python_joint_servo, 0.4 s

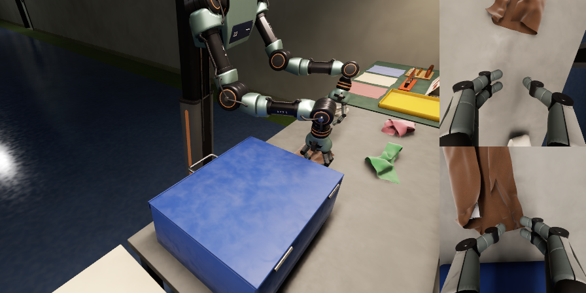R joints 21 7 76 17 -94 14, 542 -244 886, 5 19 -98, 97 -26 0, 24, tips 0 -21 145, 12 20 146, -12 20 146. L joints 31 -9 64 8 -102 6, 547 105 917, -14 -26 -96, -99 2 14, 34, tips 0 26 145, 12 -25 147, -12 -25 147. Torso joints 849. Base. Camera 567 -1102 1458, -37 76 -54, 90 44 0
right.servo_j([0.363, 0.116, 1.322, 0.297, -1.639, 0.250])
right.gripper.move(0.024)
right.move_thumb(0.000, -0.021, 0.145)
right.move_index(0.012, 0.020, 0.146)
right.move_middle(-0.012, 0.020, 0.146)
left.servo_j([0.545, -0.149, 1.116, 0.147, -1.779, 0.105])
left.gripper.move(0.034)
left.move_thumb(0.000, 0.026, 0.145)
left.move_index(0.012, -0.025, 0.147)
left.move_middle(-0.012, -0.025, 0.147)
torso.move(0.849)
base.move(0.000, 0.000, 0.000)

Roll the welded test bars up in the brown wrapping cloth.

right.servo_j([0.429, 0.012, 1.236, 0.195, -1.629, 0.191])
right.gripper.move(0.023)
right.move_index(0.012, 0.019, 0.146)
right.move_middle(-0.012, 0.019, 0.146)
left.servo_j([0.543, -0.149, 1.121, 0.147, -1.781, 0.105])
left.move_thumb(0.000, 0.026, 0.146)
left.move_index(0.012, -0.026, 0.146)
base.move(0.001, 0.000, -0.074)
